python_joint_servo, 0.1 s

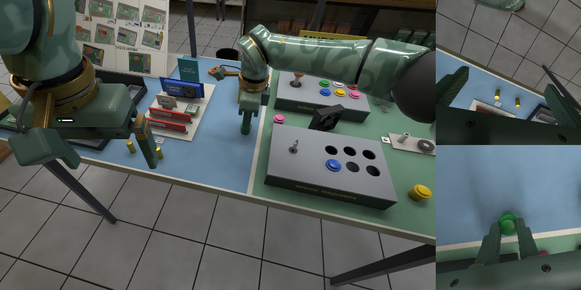R joints 99 13 -102 64 -113 94 -58, 594 -80 41, 0 1 -100, 98 -18 0, 23. L joints 131 45 -103 132 144 -100 114, 350 160 202, 0 0 -100, 0 100 0, 110. Torso joints 283. Base. Camera 165 0 463, 63 0 -77, 0 -100 0
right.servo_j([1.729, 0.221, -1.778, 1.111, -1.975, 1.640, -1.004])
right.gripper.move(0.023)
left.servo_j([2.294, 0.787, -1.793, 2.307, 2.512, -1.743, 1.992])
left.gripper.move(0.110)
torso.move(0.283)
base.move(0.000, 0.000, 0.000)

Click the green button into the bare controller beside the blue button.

right.servo_j([1.744, 0.229, -1.777, 1.127, -1.971, 1.652, -1.004])
right.gripper.move(0.012)
